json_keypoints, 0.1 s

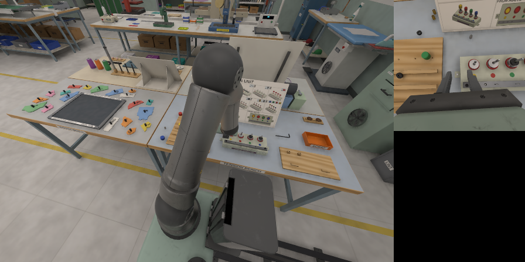R -85 -476 101, 2 -56 -83, -100 -5 0, 37. Base. Camera -48 75 736, 16 -62 -77, -97 -25 0
{"arm": {"points": [-87.6, -408.2, 199.9, -56.4, -474.5, 100.7, -113.2, -477.0, 100.9]}, "base": [0.0, 0.0, 0.000]}

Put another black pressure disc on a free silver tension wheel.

{"arm": {"points": [-35.5, -409.7, 199.9, -4.5, -471.3, 97.7, -61.3, -473.6, 97.6]}}
